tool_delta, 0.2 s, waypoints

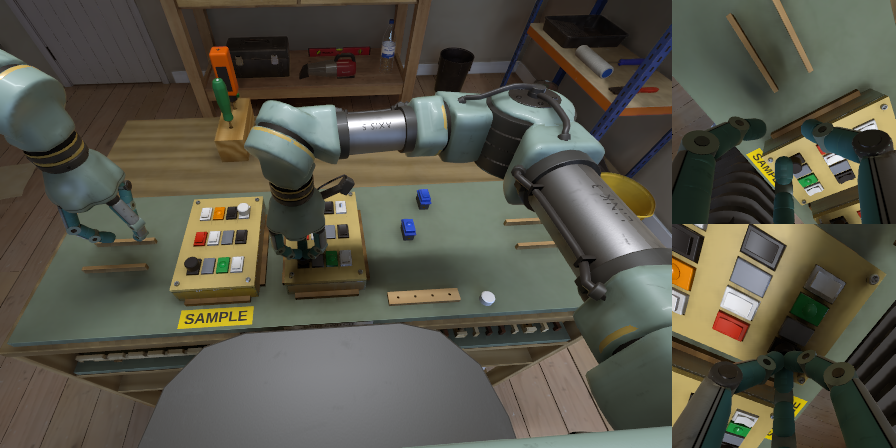R -59 478 311, 0 100 0, 3 0 -100, 0, tips 0 -8 147, 7 4 147, -7 4 147. L -350 428 322, 0 100 0, -6 0 100, 37, tips 0 27 146, 23 -14 147, -23 -14 147. Base. Head -4 52. Camera 577, 0 79 61, 100 0 0

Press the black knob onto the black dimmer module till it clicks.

R501501515500500500499t500503498i496498498m504498498 L500500500500500500499t500500500i499500500m500500500 B500500500
